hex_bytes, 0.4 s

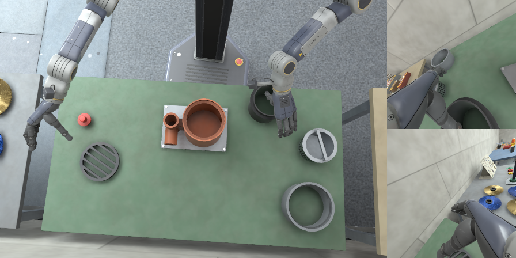R -458 981 152, 20 58 -79, -97 0 -25, 96, tips 15 -12 123, 21 106 124, 4 106 125, -13 107 122, -28 104 102. L 285 1151 277, -1 100 -2, -28 2 96, 96, tips 15 36 107, 21 -129 108, 4 -129 109, -13 -130 105, -30 -125 84. Base. Camera 1308, -1 98 19, 100 1 0

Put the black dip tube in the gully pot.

8037FB7FF8008008000008008008008008008008008008008008008008008008007C99217DA7F4811B6F000800800800800800800800800800800800800800800800800800800
